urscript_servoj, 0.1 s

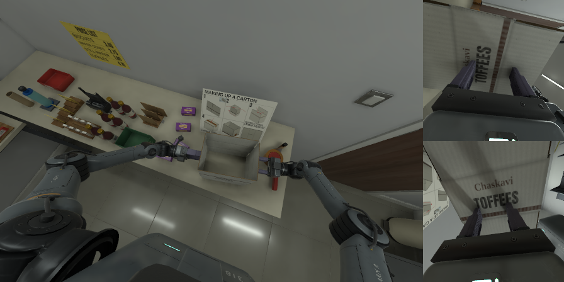R joints 47 33 -87 47 -52 78 -1, 436 -141 169, -17 99 0, -99 -17 0, 54. L joints 19 53 -68 84 -9 54 -62, 378 144 173, 17 -99 -1, -1 -1 100, 76. Torso joints 614. Base. Camera 213 19 901, 34 12 -93, 34 -94 0
servoj([0.8194, 0.5680, -1.5132, 0.8226, -0.9010, 1.3651, -0.0256]) # right
rq_move(108) # right
servoj([0.3383, 0.9176, -1.1918, 1.4668, -0.1584, 0.9433, -1.0793]) # left
rq_move(48) # left
set_torso([0.614])
set_base([0.000, 0.000, 0.0000])

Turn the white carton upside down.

servoj([0.8104, 0.5685, -1.4945, 0.8400, -0.9090, 1.3407, -0.0281]) # right
servoj([0.3418, 0.9130, -1.1971, 1.4801, -0.1636, 0.9122, -1.0784]) # left
rq_move(45) # left
